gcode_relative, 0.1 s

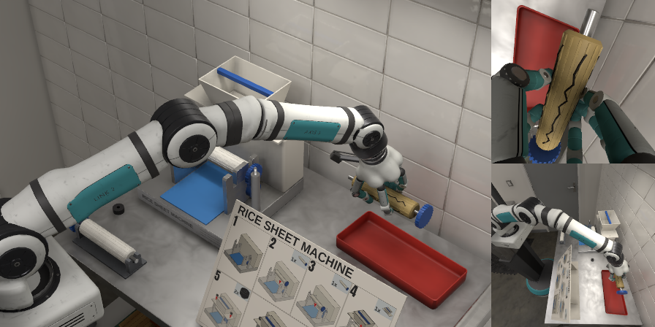R 874 -161 187, 41 -2 -91, 80 -47 37, 29, tips 0 -49 146, 13 -1 149, 5 5 145, -4 11 148, -45 -18 146. Base. Camera -220 -1046 1438, 47 60 -65, 78 -63 -3

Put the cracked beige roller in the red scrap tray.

G91 G1 X-0.1 Y-0.5 Z0.0 A0.0 B0.0 C0.0 S27.3
M100 (base) 3.0 -16.9 0.0
